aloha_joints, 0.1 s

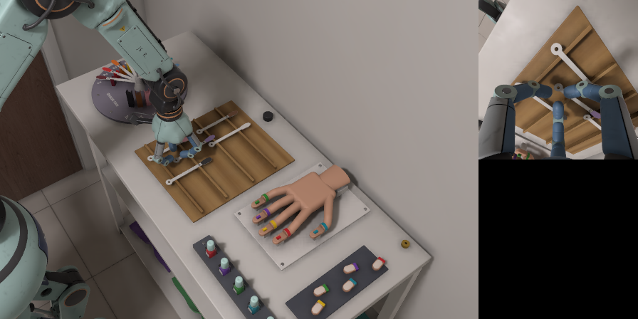R joints -1 33 115 0 24 -16, 429 5 836, 0 0 -100, 95 30 0, 21, tips 0 -19 133, 16 9 133, -16 9 133. Torso joints 281. Base. Camera 78 -766 1829, 37 52 -77, 82 -57 0
[-0.013, 0.582, 2.001, -0.006, 0.423, -0.286, 0.15, 0.000, -0.019, 0.133, 0.016, 0.009, 0.133, -0.016, 0.009, 0.133, 0.281, 0.000, 0.000, 0.000]

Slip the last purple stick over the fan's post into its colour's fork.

[-0.014, 0.595, 1.997, -0.007, 0.414, -0.284, 0.14, 0.000, -0.019, 0.133, 0.016, 0.009, 0.132, -0.015, 0.009, 0.132, 0.281, 0.000, 0.000, 0.000]
